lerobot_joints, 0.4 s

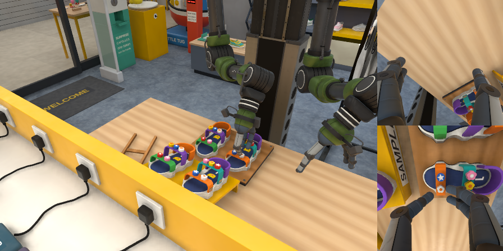R joints -51 12 94 -28 -79 -134, 435 140 96, -1 0 -100, -100 -7 1, 24, tips 0 -21 145, 12 20 146, -12 20 146. L joints 37 -1 117 41 -105 113, 415 389 135, 0 0 -100, 71 -71 0, 126, tips 0 75 146, 12 -74 146, -12 -74 146. Torso joints 727. Base. Camera 1102 438 691, -64 -51 -57, -60 80 -3
{"right_j1.pos": -51.2, "right_j2.pos": 12.2, "right_j3.pos": 94.0, "right_j4.pos": -28.5, "right_j5.pos": -78.7, "right_j6.pos": -134.0, "right_grip.pos": 19, "right_thumb_x.pos": 0.0, "right_thumb_y.pos": -21.1, "right_thumb_z.pos": 145.2, "right_index_x.pos": 11.5, "right_index_y.pos": 19.5, "right_index_z.pos": 146.3, "right_middle_x.pos": -11.5, "right_middle_y.pos": 19.6, "right_middle_z.pos": 146.1, "left_j1.pos": 37.4, "left_j2.pos": -0.8, "left_j3.pos": 116.8, "left_j4.pos": 41.2, "left_j5.pos": -105.1, "left_j6.pos": 112.6, "left_grip.pos": 100, "left_thumb_x.pos": 0.0, "left_thumb_y.pos": 74.8, "left_thumb_z.pos": 145.7, "left_index_x.pos": 11.5, "left_index_y.pos": -74.0, "left_index_z.pos": 146.3, "left_middle_x.pos": -11.5, "left_middle_y.pos": -73.8, "left_middle_z.pos": 146.5, "t1.pos": 727.3, "forward.pos": 0.0, "left.pos": 0.0, "turn_left.pos": 0.0}

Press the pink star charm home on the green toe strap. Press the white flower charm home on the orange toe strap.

{"right_j1.pos": -51.2, "right_j2.pos": 12.4, "right_j3.pos": 95.1, "right_j4.pos": -28.4, "right_j5.pos": -79.9, "right_j6.pos": -134.6, "right_grip.pos": 19, "right_thumb_x.pos": 0.0, "right_thumb_y.pos": -20.4, "right_thumb_z.pos": 145.1, "right_index_x.pos": 11.5, "right_index_y.pos": 20.2, "right_index_z.pos": 146.3, "right_middle_x.pos": -11.5, "right_middle_y.pos": 19.7, "right_middle_z.pos": 146.0, "left_j1.pos": 37.3, "left_j2.pos": -0.8, "left_j3.pos": 116.9, "left_j4.pos": 41.2, "left_j5.pos": -105.1, "left_j6.pos": 112.6, "left_grip.pos": 100, "left_thumb_x.pos": 0.0, "left_thumb_y.pos": 75.0, "left_thumb_z.pos": 145.7, "left_index_x.pos": 11.5, "left_index_y.pos": -74.1, "left_index_z.pos": 146.3, "left_middle_x.pos": -11.5, "left_middle_y.pos": -73.8, "left_middle_z.pos": 146.8, "t1.pos": 727.3, "forward.pos": -0.1, "left.pos": -0.2, "turn_left.pos": 0.0}
